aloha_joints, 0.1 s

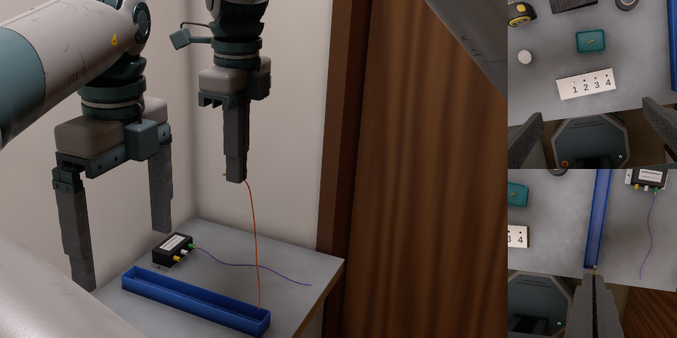R joints 142 -15 144 100 38 59 136, 584 -345 1098, 0 0 -100, 0 -100 0, 2. L joints 106 2 -87 77 -75 96 -103, 594 -100 1097, 0 0 -100, 0 -100 0, 128. Torso joints 680. Camera 206 338 1450, 42 -81 -40, -89 -46 1
[1.846, 0.027, -1.525, 1.349, -1.316, 1.681, -1.799, 1.00, 2.480, -0.261, 2.518, 1.750, 0.658, 1.034, 2.367, 0.01, 0.680]

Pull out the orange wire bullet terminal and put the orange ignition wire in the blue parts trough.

[1.846, 0.027, -1.525, 1.349, -1.316, 1.681, -1.799, 1.00, 2.480, -0.261, 2.518, 1.750, 0.658, 1.034, 2.367, 0.00, 0.680]
